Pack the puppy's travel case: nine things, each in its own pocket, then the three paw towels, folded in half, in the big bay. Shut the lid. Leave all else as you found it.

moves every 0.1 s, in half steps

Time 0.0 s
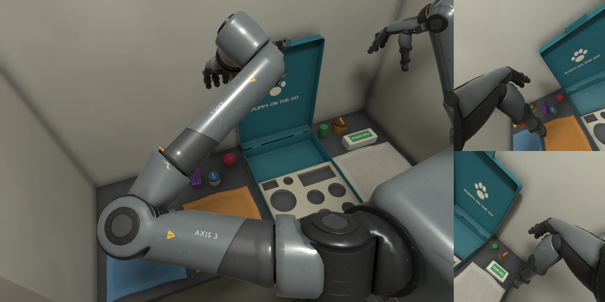C549 R614623442500600501457499590096t517487622i529606624m506607625r482607621e655649381 L499608393500600499543499410096t517513622i529394623m506393625r482393621e460597302

hold
R500506500t500506502i499494501m500494500r501494500
R500514500500502500500t500511502i499489501m500488500r501488500e516502488
R502526501500504500500t500507502i500497501m500498500r501494500e531502480
R503538503500506500500t500521503i499490502m500494500r500494500e540502472
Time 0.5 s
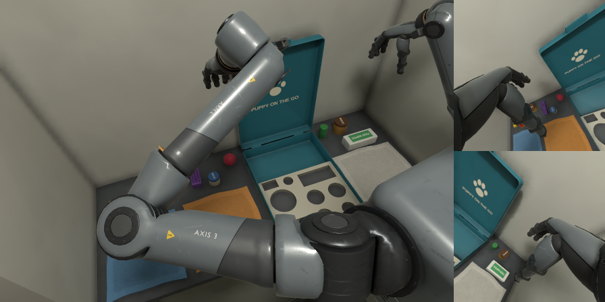C549 R614627442500600501459499591087t517496624i528599625m506600625r483598621e659650378 L498608393500600499543499410096t517513622i529394623m506393625r482393621e460597302

R503550503500506500500t500503500i500497500e546502466
R503560503500508500500t500510501i500493501e537510459
R516480494501500502500t501521499i499488500m500492500e486498511 L518492497 B500500497
R519482493t502539495i498478500m500488500 L526490497
Rt502534494i499481499m500489500 L512498502
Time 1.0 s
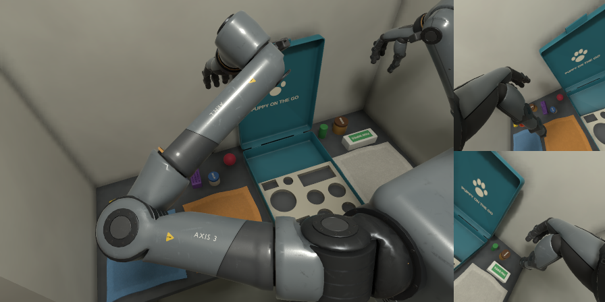C549 R613628442499600501460499592035t518531624i526577626m506587625r483595621e661650377 L498608393500600500543500410096t517513622i529394623m506393625r482393621e460597302

R502506507t502521493i499488498m500492499 L499504504
Rt501506497
R506500500t500499500e494504500
Rt499497501e485508500
R501502502i500501500e479510502 L502498501
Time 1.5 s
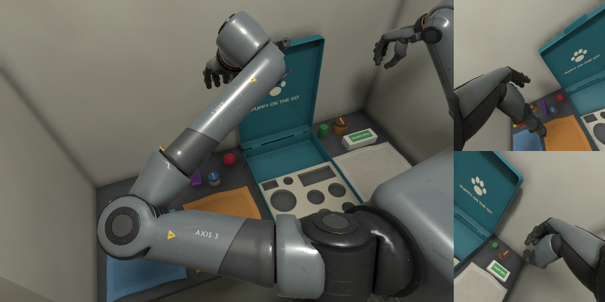C549 R614629442499600501460499592018t519541620i526569624m506582624r483595621e660651376 L499608393500600499543500410096t517513622i529394623m506393625r482393621e460597302

Rt500499500e480508503
hold
hold
R502500499
R504500499 L504500501
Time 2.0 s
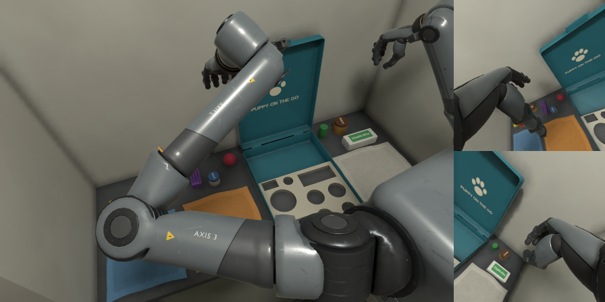C549 R614629442499600501460499592019t519541620i526570624m506582624r483595621e657652377 L498608393500600499543500410096t517513622i529394623m506393625r482393621e460597302

R500500500t498477504i501506500m500494501r502482500
R498500501t498471504i501511500m500500501r501487500
Rt498470502i501516500m500507500r500497500
Rt499477500i502517500m500514500r499511500
Rt500484500i501514500m500513500r499512500
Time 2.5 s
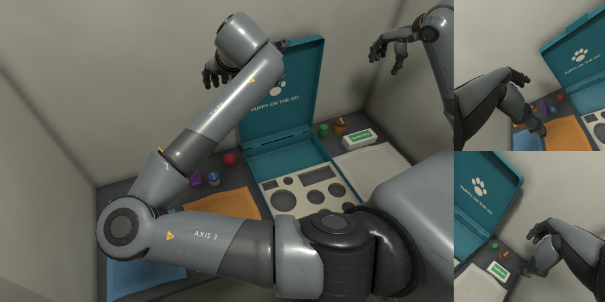C549 R613629443499600501460499592067t516506624i527589625m506589625r484590622e657652377 L498608393500600499544499410096t517513622i529394623m506393625r482393621e460597302

Rt500490500
Rm500504500
hold
Re483508501 L500500500
Re473512500
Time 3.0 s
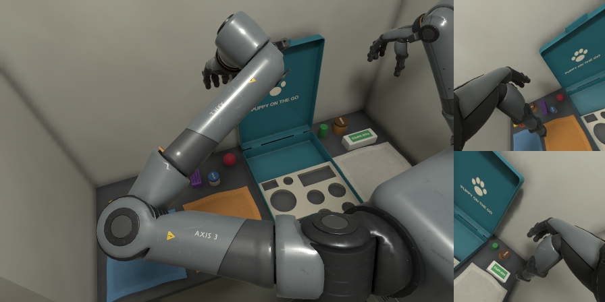C549 R614629443499600501460499592080t516498624i528595625m506595625r483595621e656652377 L498608393500600499543500410096t517513622i529394623m506393625r482393621e460597302

hold
hold
hold
hold
R499506502
R498530512499502504500e490516484
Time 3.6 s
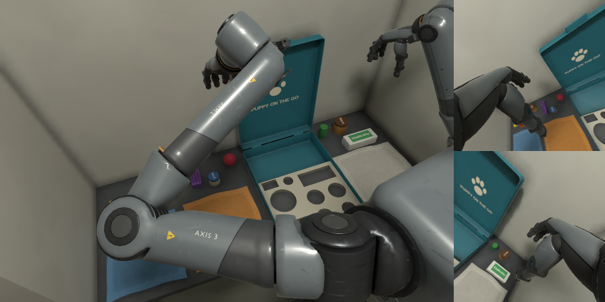C549 R613630443499600501460499592080t516498624i528595625m506595625r483595621e654653377 L498608393500600499543499410096t517513622i529394623m506393625r482393621e460597302

R496574528498504508500e480536461
R497622539498508508500e474550434
R504664537501510504500e467558409
R510688522501510498500e461556394
R512686502502510494500e461544394
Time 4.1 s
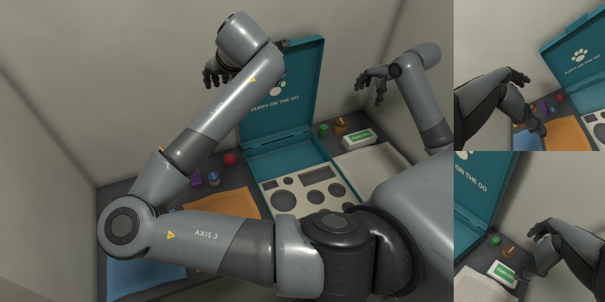C549 R614669451496600499468500595080t516498624i528595625m506595625r483595621e646666358 L498608393500600499543499410096t517513622i529394623m506393625r482393621e460597302

R511658484502508492500e465530408
R510610480502504492500e476518434
R506554487e487508467
R501518496501500498500
hold
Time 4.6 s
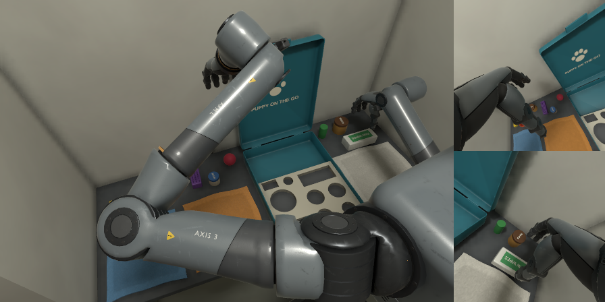C549 R616689448500600500470500595080t516498624i528595625m506595625r483595621e640670343 L498608393500600499543499410096t517513622i529394623m506393625r482393621e460597302

hold
hold
hold
R500506500t500503500i500497500m500497500r500498500e509498498
R502516501t500505500i499495500m500495500r500496500e520498497
R504528501i499495500m500495500e530496497
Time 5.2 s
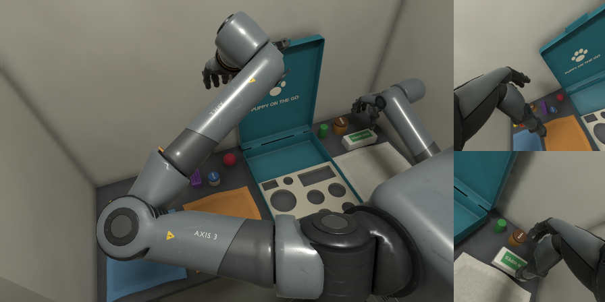C549 R616692449500600500470500595073t517502624i528591625m506592625r483592621e642670343 L498608393500600499543499410096t517513622i529394623m506393625r482393621e460597302

R506538502t500504500m500499500r500496500e539494495
R508546500t501515500i499492500m500496500e537494494
R508552500t500503500i500498500m500499500e521498492
R506548502t500498500i500501500m500499500
R504540501
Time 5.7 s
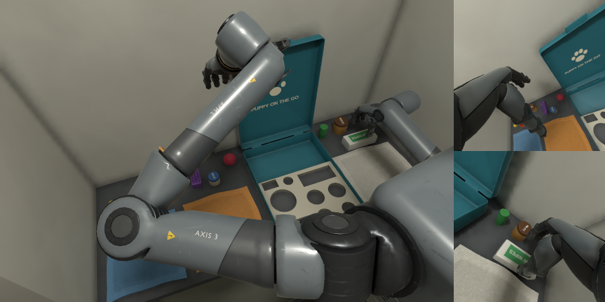C549 R618704449500600500470500595065t517507624i527588625m506589625r484589621e649669342 L498608393500600499543500410096t517513622i529394623m506393625r482393621e460597302

R504530501
R504520501
R502510501
hold
hold
R500506500
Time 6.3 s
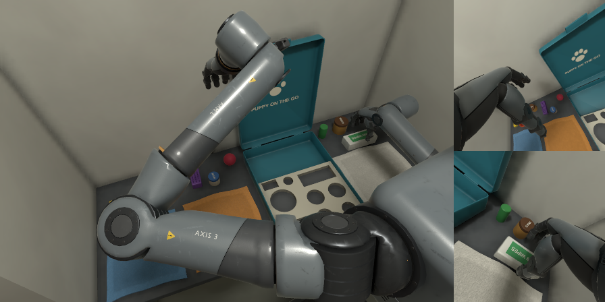C549 R618708449500600500470500595067t517505624i527589625m506589625r484589621e649669341 L498608393500600499543499410096t517513622i529394623m506393625r482393621e460597302

R500514500
R500522500
R500528500
R500530500
R500530500
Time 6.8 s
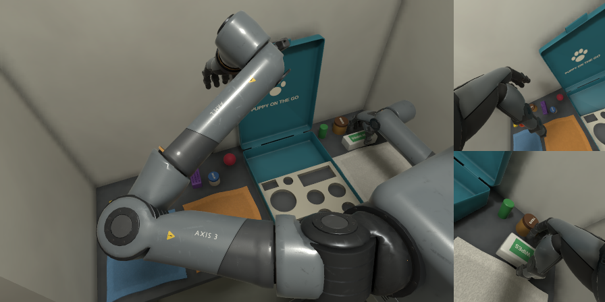C549 R618714450500600500470500595067t517505624i527589625m506589625r484589621e649670340 L498608393500600499543499410096t517513622i529394623m506393625r482393621e460597302

R499524502
R499518502
R500508500
hold
hold
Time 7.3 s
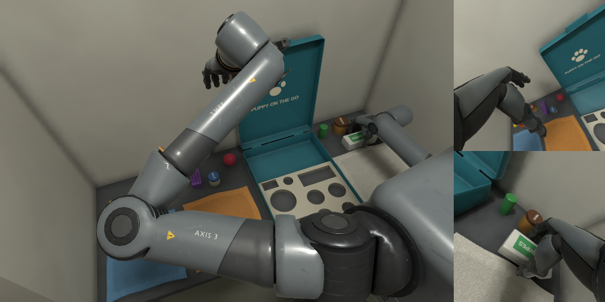C549 R618718450500600500470500595067t517505624i527589625m506589625r484589621e648670340 L498608393500600499543499410096t517513622i529394623m506393625r482393621e460597302

R500500500
Rt500502500i500497500m500497500r500498500
Rt500504500i500495500m500495500r500496500
Rm500495500r500496500
Rt500504500i500495500m500495500r500496500
Rt500504500i500495500m500495500r500495500
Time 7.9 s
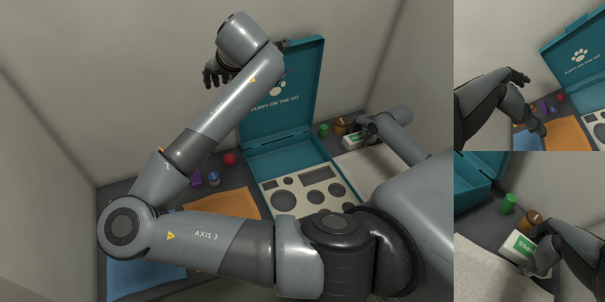C549 R618718450500600500470500595057t517509624i527583625m506583625r484584621e648670340 L498608393500600499543499410096t517513622i529394623m506393625r482393621e460597302

Rt500504500i500495500m500495500r500495500
Rt500504500i500495500m500495500r500495500
Rt500504500i500495500m500495500r500495500
Rt500499500i500501500m500495500r500495500
Rt500503500i500499500m500500499r501494500
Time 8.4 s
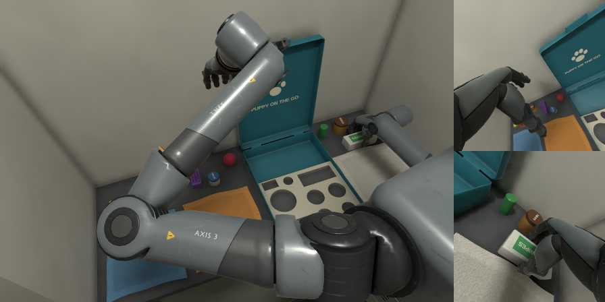C549 R618718450500600500470500595050t517511624i526579625m506577625r485577621e648670340 L498608393500600499543499410096t517513622i529394623m506393625r482393621e460597302

Rt500508499i500497499m500500499
Rt501513498i500494499m500499499r500499499
Rt500511499m500498500r500498499
Rt500511499i500494500m500496500
Rr500499500
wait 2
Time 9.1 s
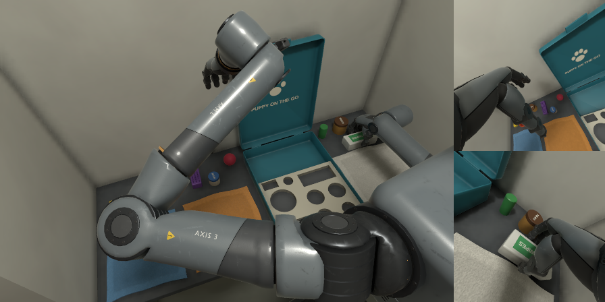C549 R618718450500600500470500595048t517513623i526577625m506577625r485577621e648670340 L498608393500600499543499410096t517513622i529394623m506393625r482393621e460597302

R500488500
R499476498
R499462498
R499450498
R495436496
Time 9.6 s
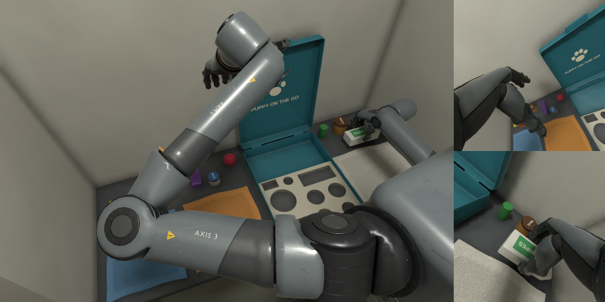C549 R618709449500600500470500595048t517513623i526577625m506577625r485577621e649670340 L498608393500600499543499410096t517513622i529394623m506393625r482393621e460597302

R492430493499500498500
R484436485
R471448477
R456464464
R447478455e498502479
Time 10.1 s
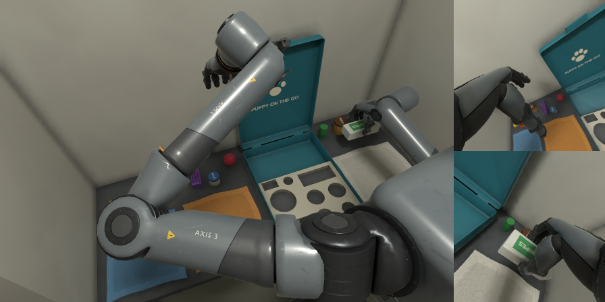C549 R610695442501600500470500595048t517513623i526577625m506577625r485577621e648670339 L498608393500600499543499410096t517513622i529394623m506393625r482393621e460597302

R438490450499498502500e509498478
R434498447e502500478
R433500445e510500482
R431500444500498500500e506500485
R433500445
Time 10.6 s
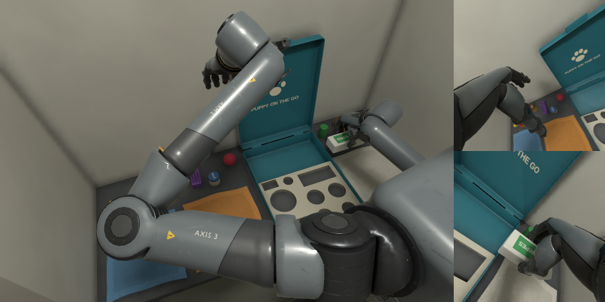C549 R592694427501600500469500595048t517513623i526577625m506577625r485577621e649670334 L498608393500600499543499410096t517513622i529394623m506393625r482393621e460597302

R431500444e493502489
R431500444e502500501
R433500445498498499500e490502497
R433498445e489502503
R434502447e495500511
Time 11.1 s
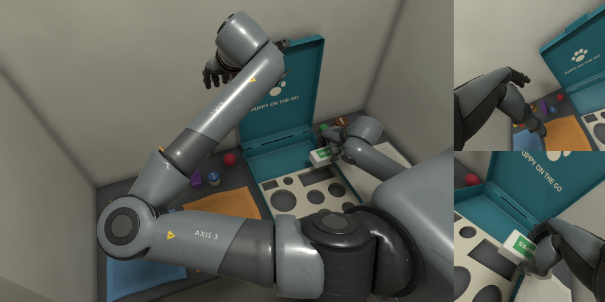C549 R573694412501600500468500595048t517513623i526577625m506577625r485577621e647670332 L498608393500600499543499410096t517513622i529394623m506393625r482393621e460597302

R447512455500498500500e493500504
R460526465e490502493
R477538480
R492544491
R499538498
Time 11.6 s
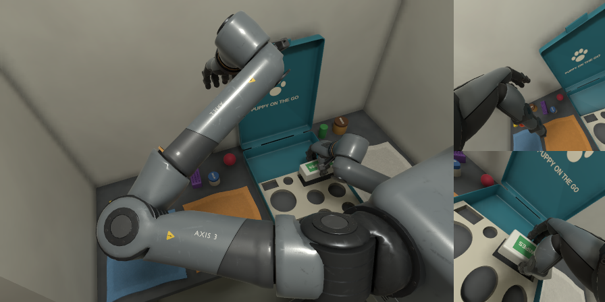C549 R566703406501600500467501595048t517513623i526577625m506577625r485577621e646671331 L498608393500600499543499410096t517513622i529394623m506393625r482393621e460597302

R500528500
R500514500
hold
hold
hold
R500502500499500502500
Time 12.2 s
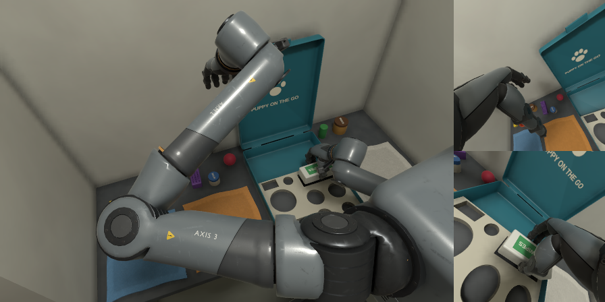C549 R566706406501600500467500595048t517513623i526577625m506577625r485577621e646670331 L498608393500600499543499410096t517513622i529394623m506393625r482393621e460597302

R501506498499502502500
R501508498
R501510498502502501500
R501510498
R501510498
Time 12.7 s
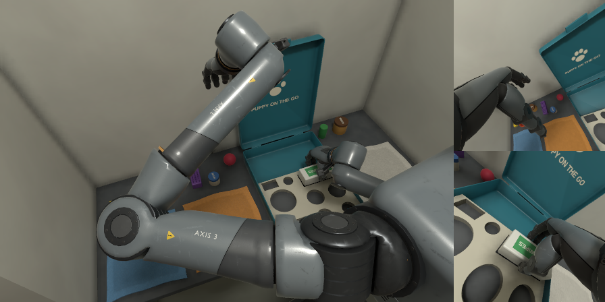C549 R566709405500600500469500595048t517513623i526577625m506577625r485577621e647670329 L498608393500600499543499410096t517513622i529394623m506393625r482393621e460597302

R500510500
R500510500
R500510500
R500510500
R500510500
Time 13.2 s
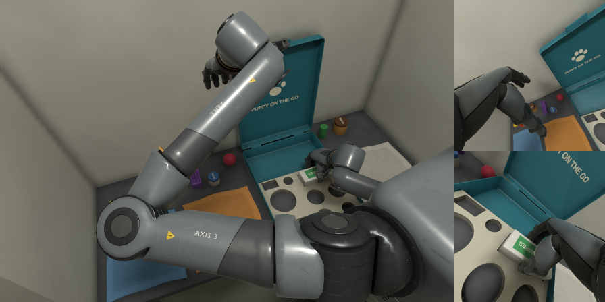C549 R566712405500600500469500595048t517513623i526577625m506577625r485577621e647670329 L498608393500600499543499410096t517513622i529394623m506393625r482393621e460597302

R501510498
R501510498
R500510500
R500498500
Rt502511499m500496499
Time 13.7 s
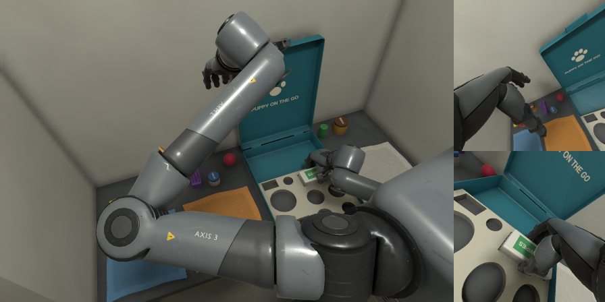C549 R566712405500600501469499595048t517513623i526577625m506577625r485577621e647670329 L499608393500600500543500410096t517513622i529394623m506393625r482393621e460597302

hold
hold
hold
hold
R500500500t500506500i500497500m500498500
Rt500501500i500499500m500499500r500499500
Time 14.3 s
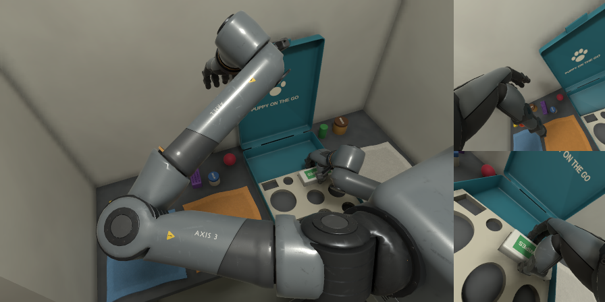C549 R566712405500600500469500595048t517513623i526578625m506577625r485577621e647670329 L498608393500600499543499410096t517513622i529394623m506393625r482393621e460597302

Rt500499500i500501500m500501500r500501500
Rt500499500i500502500m500502500r500502500
Rt500498500i500503500m500503500r500503500
Rt500497500i500503500m500503500r500504500
Rt500494500i501507500m500508500r499509500
Rt500496500
hold
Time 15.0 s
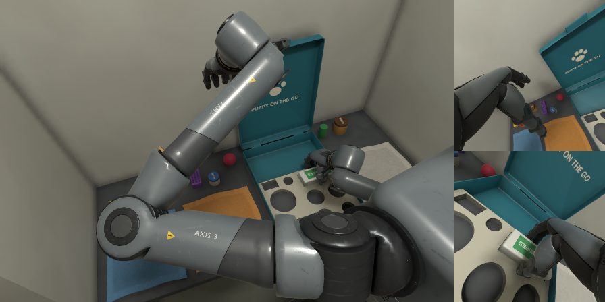C549 R566712405500600500469500595063t517506624i527586625m506586625r484586621e647670329 L498608393500600499543499410096t517513622i529394623m506393625r482393621e460597302

hold
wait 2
R500488500
R500476500
R500464500
R502452501
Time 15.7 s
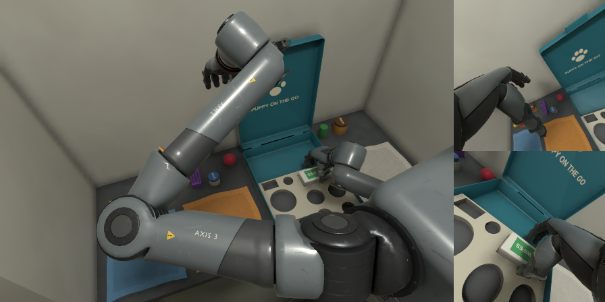C549 R566708405500600500469500595064t517506624i527587625m506587625r484587621e646670329 L498608393500600499543499410096t517513622i529394623m506393625r482393621e460597302

R503440505
R507436511498500499500t500498500i500503500m500503500r500503500e500500527
R516442522t500492500i501508500m500508500r499508500e506498535
R527452535e505498531
R537466551e508498528
